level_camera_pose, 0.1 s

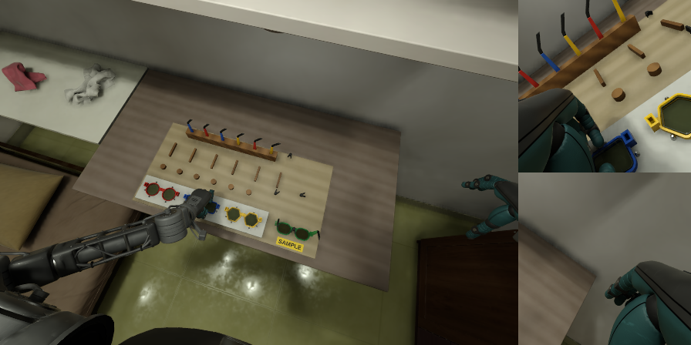R 477 479 99, 0 100 0, 30 0 96, 96, tips 15 -12 123, 21 106 124, 4 106 125, -13 107 122. L -187 784 169, 1 100 0, -31 0 -95, 11, tips 18 -28 107, 17 -66 108, 7 -43 74, -10 -40 66. Base. Head 17 69. Camera 821, 0 93 36, 100 0 0
R619620275500600500530500596096t500500500i500500500m500500500r500500500 L453696292501600500469500405011t500500500i500500500m500500500r500500500 B500500500 E500500

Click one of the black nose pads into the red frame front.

L453690293500600500469500405012
